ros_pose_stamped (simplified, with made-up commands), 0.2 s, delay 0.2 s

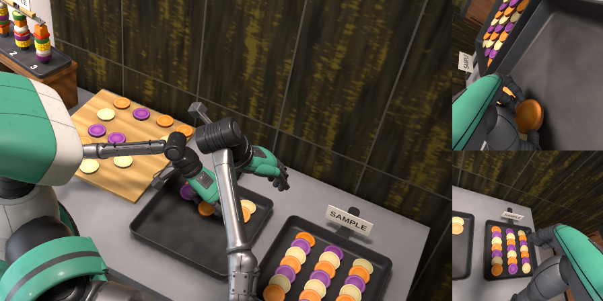R 436 -156 396, 0 0 -100, 100 0 0, 96, tips 15 -12 123, 21 106 124, 4 106 125, -13 107 122, -28 104 102. L 522 94 27, 20 12 -97, -41 91 3, 30, tips 15 -16 110, 16 -77 110, 6 -45 63, -10 -42 56, -22 -42 51. Base. Camera -120 -788 1278, 44 58 -68, 85 -52 10
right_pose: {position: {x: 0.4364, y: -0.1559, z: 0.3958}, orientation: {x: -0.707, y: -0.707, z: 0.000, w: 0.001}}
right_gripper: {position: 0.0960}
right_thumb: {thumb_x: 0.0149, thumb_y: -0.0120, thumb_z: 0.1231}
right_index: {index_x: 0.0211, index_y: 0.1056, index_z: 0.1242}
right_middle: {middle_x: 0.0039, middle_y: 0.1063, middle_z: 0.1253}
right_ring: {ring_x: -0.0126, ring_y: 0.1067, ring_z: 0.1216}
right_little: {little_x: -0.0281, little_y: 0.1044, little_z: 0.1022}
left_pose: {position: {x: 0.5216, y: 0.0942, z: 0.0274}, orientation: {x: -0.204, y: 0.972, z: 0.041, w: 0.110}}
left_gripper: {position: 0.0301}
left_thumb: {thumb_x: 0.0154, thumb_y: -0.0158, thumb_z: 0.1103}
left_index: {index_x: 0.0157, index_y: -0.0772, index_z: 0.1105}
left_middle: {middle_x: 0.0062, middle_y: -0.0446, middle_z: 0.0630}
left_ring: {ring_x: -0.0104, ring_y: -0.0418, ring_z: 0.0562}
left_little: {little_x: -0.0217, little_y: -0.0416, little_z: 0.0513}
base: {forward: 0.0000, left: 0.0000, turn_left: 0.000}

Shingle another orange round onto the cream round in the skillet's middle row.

right_pose: {position: {x: 0.4359, y: -0.1554, z: 0.3960}, orientation: {x: -0.707, y: -0.707, z: 0.000, w: 0.001}}
left_pose: {position: {x: 0.5242, y: 0.0909, z: 0.0084}, orientation: {x: -0.226, y: 0.966, z: 0.044, w: 0.122}}
left_gripper: {position: 0.0295}
left_thumb: {thumb_x: 0.0153, thumb_y: -0.0158, thumb_z: 0.1112}
left_index: {index_x: 0.0156, index_y: -0.0772, index_z: 0.1114}
left_middle: {middle_x: 0.0062, middle_y: -0.0444, middle_z: 0.0631}
left_ring: {ring_x: -0.0104, ring_y: -0.0409, ring_z: 0.0562}
left_little: {little_x: -0.0213, little_y: -0.0417, little_z: 0.0519}
